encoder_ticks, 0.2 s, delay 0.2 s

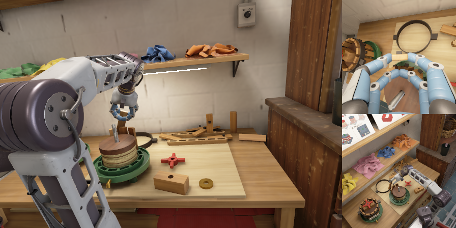R joints 5 -15 106 30 64 73, 700 73 222, 47 40 -79, 18 -92 -36, 26, tips 18 -19 147, 18 23 147, -18 6 142, -18 -5 142. Torso joints 14. Base. Camera -54 -240 458, 94 14 -31, 11 -99 -11
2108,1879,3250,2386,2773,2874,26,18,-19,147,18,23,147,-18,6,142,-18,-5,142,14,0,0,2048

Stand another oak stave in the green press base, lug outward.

1928,1897,3222,2260,2805,2652,11,18,-1,139,18,-3,137,-18,-4,137,-18,5,138,14,0,0,2048
